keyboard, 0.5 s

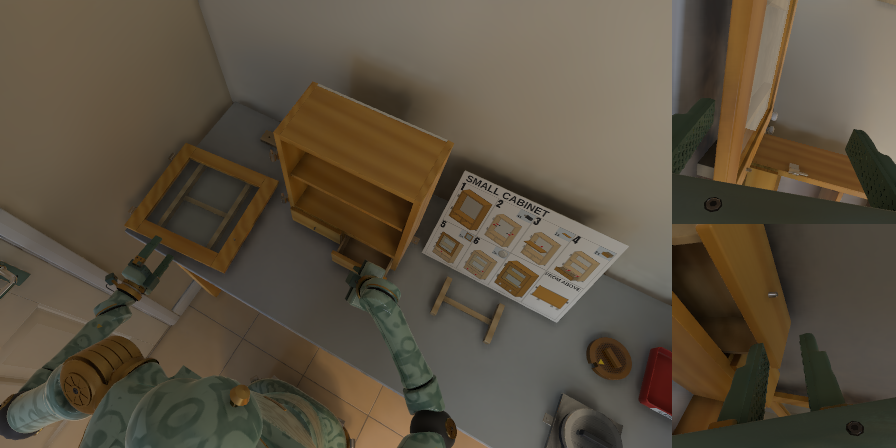R 44 1058 333, -23 83 51, -46 37 -81, 26. L -505 1102 425, 42 13 90, 6 -99 12, 103. Base. Camera 1181, -1 91 42, 100 1 0

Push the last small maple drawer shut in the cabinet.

R> d6 f40 w17 i5 l2
